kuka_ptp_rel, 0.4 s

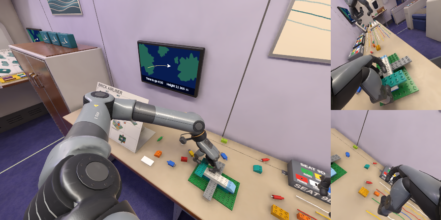R joints 29 48 -29 134 36 -94 48, 518 -140 982, 0 0 -100, 98 18 0, 25, tips 17 18 107, 27 75 109, 6 44 75, -13 40 66. L joints 49 77 -62 114 109 -50 -38, 482 183 842, -14 -2 -99, -25 97 2, 22, tips 17 -19 108, 26 -72 109, 6 -44 68, -13 -41 61. Torso joints 622. Base. Head 45 35. Camera 113 62 1394, 58 58 -57, 71 -71 0

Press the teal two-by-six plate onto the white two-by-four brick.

R: GRIP(25.9)
L: PTP_REL {A1 -0.66, A2 1.49, A3 -0.05, A4 2.62, A5 -2.76, A6 2.82, A7 0.74}
L: GRIP(16.1)
L: SET_thumb({thumb_x -0.1, thumb_y -7.1, thumb_z -1.8})
L: SET_index({index_x -1.0, index_y 5.8, index_z -0.9})
L: SET_middle({middle_x 0.0, middle_y 0.0, middle_z 3.3})
L: SET_ring({ring_x 0.3, ring_y 0.1, ring_z 2.8})
